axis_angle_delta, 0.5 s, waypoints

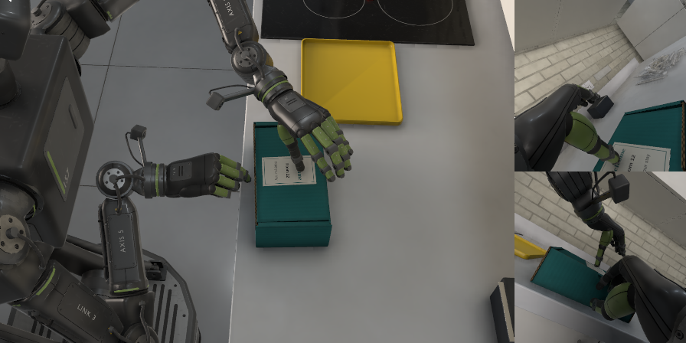R 388 22 45, 75 14 -64, 65 -3 76, 7, tips 15 31 124, 15 62 125, 6 44 74, -10 40 66, -21 39 60. L 523 -2 124, 41 -51 -76, -47 60 -65, 96, tips 13 9 124, 21 -104 125, 4 -106 125, -13 -107 121, -28 -103 103. Base. Camera 450 -659 1023, -2 58 -81, 100 5 0

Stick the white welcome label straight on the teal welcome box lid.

right position: 0.1 0.0 0.0; gripper: 0.7; thumb: 0.0 0.0 0.0; index: 0.0 0.0 0.0; middle: 0.0 0.0 0.1; ring: 0.1 0.0 0.0; little: 0.0 0.0 0.0
left position: -5.8 -0.3 -0.3; rotation: -0.31 0.95 -0.02 0.2; thumb: 0.3 0.7 -0.2; index: 0.0 -0.2 0.0; middle: 0.0 0.0 0.0; ring: 0.0 0.0 0.1; little: 0.0 -0.1 -0.1
base: 0.0 0.0 0.0
